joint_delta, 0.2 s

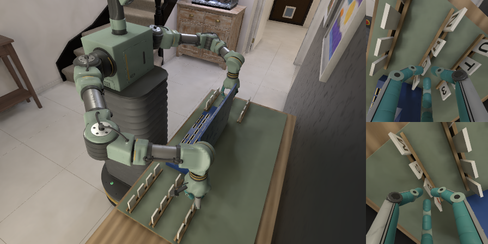R joints 85 43 -92 73 -123 97 61, 596 -331 92, 5 0 -100, -50 87 -2, 19, tips 0 -18 147, 15 9 146, -15 9 146. L joints 71 56 -75 103 -137 108 70, 493 330 89, 5 0 -100, 51 86 3, 19, tips 0 18 146, 15 -9 146, -16 -9 146. Torso joints 368. Base. Camera 704 -700 804, -33 67 -67, 88 48 4

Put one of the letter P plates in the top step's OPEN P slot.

R496499501499499495503501i500500500m500500500 L500500500500500500501501t500500500i500500500m500500500 B500500500
